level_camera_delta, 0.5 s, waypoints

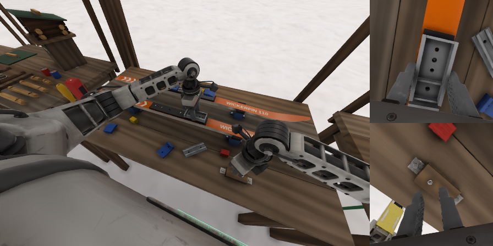R 189 440 144, 0 100 0, 84 0 55, 22. L 49 416 383, 18 98 -7, -37 0 -93, 43. Base. Head 23 52. Camera 517, 0 78 62, 100 0 0

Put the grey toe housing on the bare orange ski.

R500500500 L500507500500500500487 B500500500
